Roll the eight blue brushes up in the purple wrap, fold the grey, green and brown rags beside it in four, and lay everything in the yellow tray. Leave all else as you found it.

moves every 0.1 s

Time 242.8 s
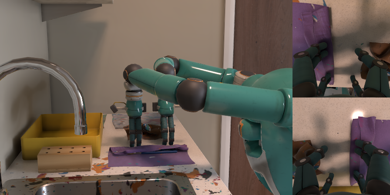C511 R515596564500600500511500401069t500456646i512543647m488542647e524540637 L489597558500600500489500599070t500544645i512456647m488457647e532546498

L500501500
hold
hold
R500501500
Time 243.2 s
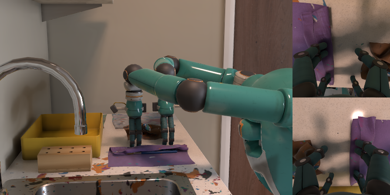C511 R515596564500600500511500401069t500456646i512543647m488542647e524540637 L489597558500600500489500599070t500544645i512456647m488457647e532546498

R500501499 L500501499
R500501497 L501501498
R500500496 L501501496
R501500496 L500500495
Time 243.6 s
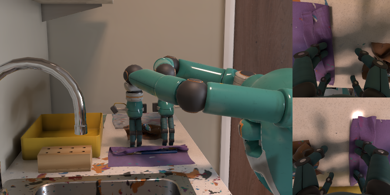C511 R515596562500600500511500401069t500456646i512543647m488542647e523540636 L489598557500600500489500599070t500544645i512456647m488457647e532546497

R501501495 L500500495
R500501494 L501501495
R500500494 L501501495
R501500495 L500501494
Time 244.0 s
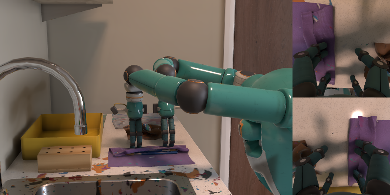C511 R516596560500600500511500401069t500456646i512543647m488542647e523540634 L489598555500600500489500599070t500544645i512456647m488457647e532546494

R501500495 L500501494
R500501494 L500500495
R500501494 L501500495
R501501495m500501500 L501500494
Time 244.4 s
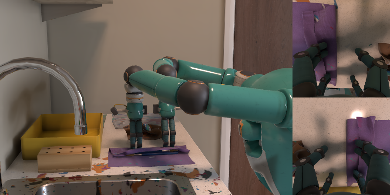C511 R516596558500600500511500401069t500456646i512543647m488542647e522540632 L490598552500600500489500599070t500544645i512456647m488457647e532546492

R501501494 L500501494
R501500494 L500501494
R500500495 L501501495
R500500496 L501500495
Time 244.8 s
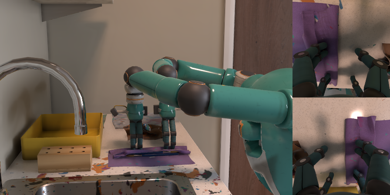C511 R516596555500600500511500401069t500456646i512543647m488543647e522540629 L490598550500600500489500599070t500544645i512457647m488457647e532546489

R500500497 L500500497
hold
hold
hold
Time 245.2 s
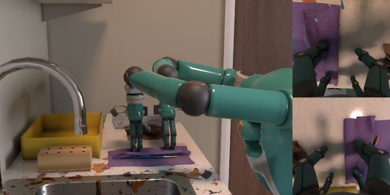C511 R516596555500600500511500401069t500456646i512543647m488543647e521540629 L490598549500600500489500599070t500544645i512457647m488457647e532546488

hold
hold
R501500499 L500499499
L500498499
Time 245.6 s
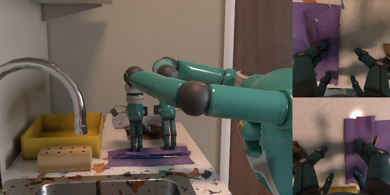C511 R516596554500600500511500401069t500456646i512543647m488543647e521540628 L490598549500600500489500599070t500544645i512457647m488457647e532546488

R500499497 L500498497
R500499496 L500499496
R501500495 L501500495
R501500495 L501500494
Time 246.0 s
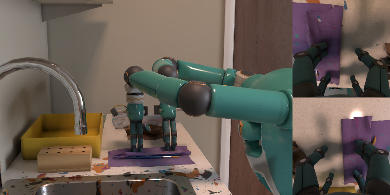C511 R517596553500600500511500401069t500456646i512543647m488543647e521540627 L490598547500600500489500599070t500544645i512457647m488457647e532546487

R500500494 L501500494
R500500493 L500500494
R501500493 L500500493
R501500493 L501500493
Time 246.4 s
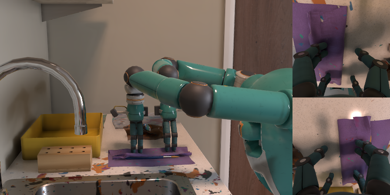C511 R517596550500600500511500401069t500456646i512543647m488543647e521540624 L490598545500600500489500599070t500544645i512457647m488457647e533546484

R501500494 L501500494
R501500495 L500501495
R500500497 L500501497
hold
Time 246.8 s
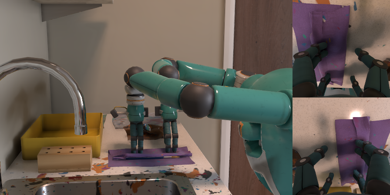C511 R517596548500600500511500401069t500456646i512543647m488543647e520541622 L491598543500600500489500599070t500544645i512457647m488457647e533546482

hold
hold
hold
hold
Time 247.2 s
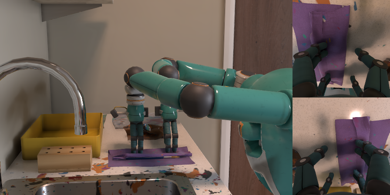C511 R517596548500600500511500401069t500456646i512543647m488543647e520541622 L491598543500600500489500599070t500544645i512457647m488457647e533546482

R500500498 L500499498
R500499497 L500498497
R501499495 L501498495
R501500493 L501499494
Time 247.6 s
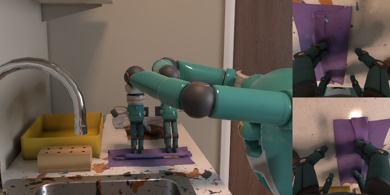C511 R517596546500600500511500401069t500456646i512543647m488543647e520540621 L491597541500600500489500599070t500544645i512457647m488457647e533546481

R501500492 L501500494
R501500493 L500500494
R501500494 L500500494
R500500494 L500500495
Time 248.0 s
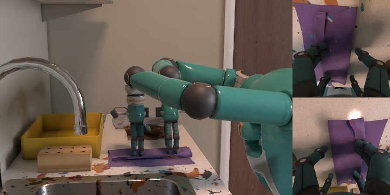C511 R518596543500600500511500401069t500456646i512543647m488543647e520541618 L491597539500600500489500599070t500544645i512457647m488457647e534546478

hold
hold
hold
R500498500t500491500i500509500m500508500 L501499499t500509500i500492500m500491500
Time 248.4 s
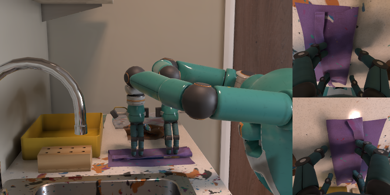C511 R518596543500600500511500401070t500456646i512543647m488543647e520541617 L491597538500600500489500599071t500544645i512456647m488457647e534546478

R500497499t500483500i500517500m500517500 L501498498t500517500i500484500m500483500
R500498498t500484500i500516500m500516500 L500498498t500516500i500485500m500484500
R501499498 L500498499
L500499499
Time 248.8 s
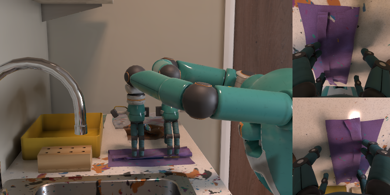C511 R518595542500600500511500401104t500439646i512560647m488560647e520540616 L491596538500600500489500599104t500561645i512441647m488440647e534546477

R500500499 L500500498t500501500
R500500498
R500500498 L500500498i500499500
R500500498 L500500498
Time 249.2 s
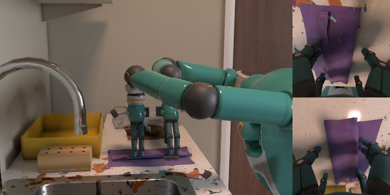C511 R518595541500600500511500401105t500438646i512560647m488560647e520540615 L491596537500600500489500599105t500562645i512440647m488440647e534546477

R500501499 L500501498
R500502499 L500502499
R500503499 L500502499
R500503499 L500503499
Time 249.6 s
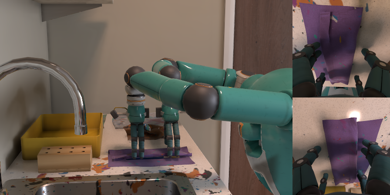C511 R518596541500600500511500401105t500438646i512560647m488560647e520541615 L491597536500600500489500599105t500562645i512440647m488440647e534546476

R500503500 L500503499
R500503500 L500504500
R500503500 L500503501
R500503500 L500503501
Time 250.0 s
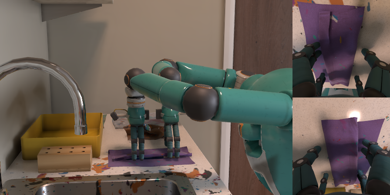C511 R518597541500600500511500401105t500438646i512560647m488560647e520541615 L491598536500600500489500599105t500562645i512440647m488440647e534547476

R500502500 L500502500
hold
hold
R500500502t500501500 L500501502t500499500
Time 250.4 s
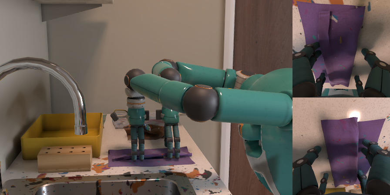C511 R518598541500600500511500401105t500438646i512560647m488560647e519542615 L491599536500600500489500599105t500562645i512440647m488440647e534547476

R500501504t500505500i500498500m500498500 L500501504t500495500i500502500m500502500
R499501504t500502500 L500501505t500498500
R499500504t500503500i500498500 L499500505t500497500
R500500504t500501500i500498500m500498500 L499500504t500499500i500502500m500502500
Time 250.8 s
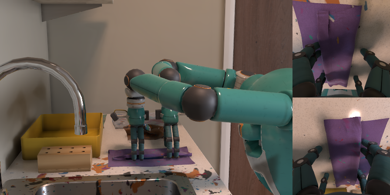C511 R517598543500600500511500401100t500442646i512558647m488559647e519542617 L491599538500600500489500599100t500558645i512441647m488441647e534547477

R500500505t500502500i500498500m500498500 L500500504
R500500505t500501500i500497500m500498500 L500500505t500499500i500502500m500503500
R500500504t500502500m500498500 L499499505m500502500
R499500504t500506501i500494501m500494501 L499499505t500495501i500504501m500504501
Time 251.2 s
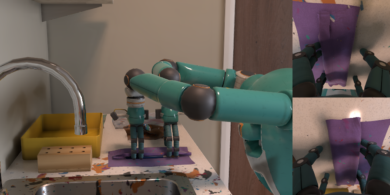C511 R517598545500600500511500401095t500444646i512556647m488556647e520542619 L491599540500600500489500599097t500557645i512443647m488444647e533547479

R499500504t500499500i500499500m500499500e501496504 L500500504t500500501i500500499m500501500
R500500505t500502500i500497500m500497500 L500500504t500498500i500502500m500503500
R500500505t500503500i500497500m500497500 L500500505t500497500i500502500m500503500
R499500505t500505500i500496500m500496500 L499500505t500495500i500504500m500504500
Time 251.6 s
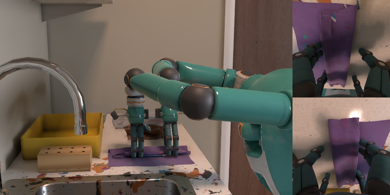C511 R517598547500600500511500401088t500447646i512552647m488553647e520541621 L491599542500600500489500599091t500554646i512446647m488447647e533547481

R499500504t500506500i500495500m500495500 L499500505t500497500
R499500504t500498500i500500499m500501500 L500500504t500497500i500504500m500504500
R500500504t500503500i500497500m500497500 L500500504t500497500i500504500m500504500
R500500503t500499500i500501500m500500499 Lt500496500m500504500
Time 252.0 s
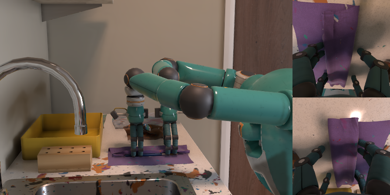C511 R517598548500600500511500401082t500450646i512549647m488550647e520541622 L490599544500600500489500599082t500550646i512450647m488451647e533547483

Rt500499499 Lt500496500i500504500m500504500
Rm500501500 Lt500502500i500499500m500498500
hold
hold
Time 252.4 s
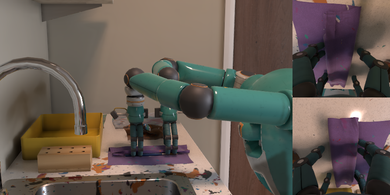C511 R517598548500600500511500401085t500448645i512550647m488551647e520541623 L490599544500600500489500599083t500550646i512451647m488450647e533547483

hold
R500500497t500496500i500504500m500504500 L500500498t500505500i500496500m500496500
R501499495i500505500 L501499495i500495500m500495500
R501495493 L501495493
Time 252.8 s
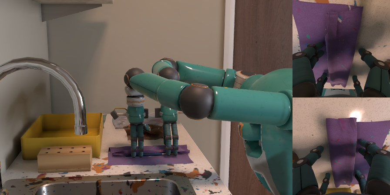C511 R517597547500600500511500401092t500445645i512554647m488554647e520541622 L491599543500600500489500599091t500555646i512447647m488446647e533547482

R501492493m500502500 L501492494
R500489496 L500489497
R500487501 L500488501
R499489507 L499488507
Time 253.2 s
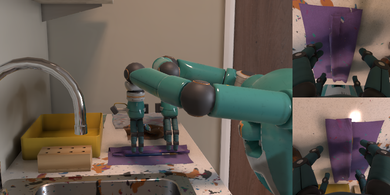C511 R517592546500600500511500401093t500444645i512555647m488555647e520539620 L491594542500600500489500599093t500555646i512446647m488445647e533545481

R498492512 L499491513
R498497516 L498497516
R499502516 L498502516
R499506513 L499506513
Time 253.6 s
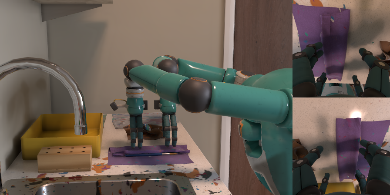C511 R517592553500600500511500401093t500444645i512555647m488555647e521539626 L490593549500600500489500599093t500555646i512446647m488445647e533544487

R499509510 L499509510
R499509505 L499510505
R500508501 L500508501
R500506498 L500505497
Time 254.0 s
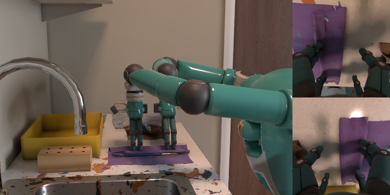C511 R516595555500600500511500401093t500444645i512555647m488555647e521541629 L490597551500600500489500599093t500555646i512446647m488445647e532546490

R501503495 L500503495
R501501494 L501502494
R500501493 L501501493
R500502493 L501501493
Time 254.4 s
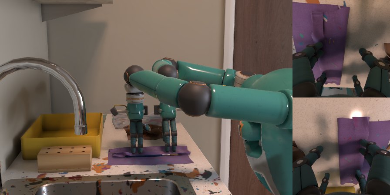C511 R517596552500600500511500401093t500444645i512555647m488555647e521541626 L490597548500600500489500599093t500555646i512446647m488445647e532546487

R501502493 L501502493
R501503495e500496495 L500504494
R500504496e500497496 L500505496
R500504498e499503497 L500505498t500501499m500501500
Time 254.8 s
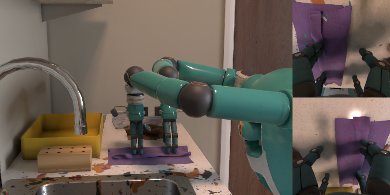C511 R517597549500600499511499401094t500444645i512555647m488556647e521540624 L490598545500600500489500599095t500555646i512444646m488443646e533546485

Rm500499500e499504499 Lm500502500
hold
Ri500499500m500498500 L500504501m500503500
hold
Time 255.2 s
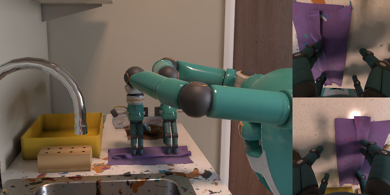C511 R517597549500600499510499401094t500444645i512556646m488556646e520541624 L490598545500600499489501599096t500556645i512444646m488443646e533547485

Li500502500m500504501
Ri500499500
Rm500498501 Li500503501m500504501
Lm500505501
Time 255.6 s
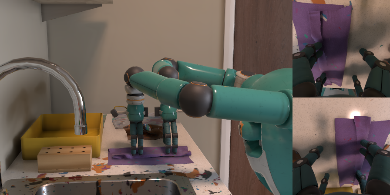C511 R517597549500600499510499401094t500444645i512555646m488556646e520541624 L490598545500600499489501599095t500556645i512444646m488444646e533546485

hold
R500503500m500497501 L500504500
R500502498503499500500 L500504498m500505502
R500502496 L500505496502500499500
